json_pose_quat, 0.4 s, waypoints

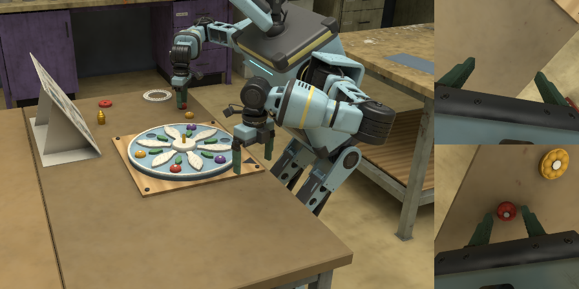R 340 -344 27, 0 -1 -100, 64 77 -1, 53. L 405 407 144, -1 0 -100, -96 -30 1, 110. Base. Camera 1001 1499 835, -36 -81 -46, -92 40 1
{"right": {"position": [0.340, -0.344, 0.027], "rotation": [0.001, 0.340, 0.941, -0.004], "gripper": 0.053}, "left": {"position": [0.405, 0.407, 0.144], "rotation": [0.001, 0.805, -0.594, -0.005], "gripper": 0.110}, "base": [0.000, 0.000, 0.000]}

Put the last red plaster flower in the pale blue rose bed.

{"right": {"position": [0.340, -0.344, 0.018], "rotation": [0.002, 0.339, 0.941, -0.003]}}
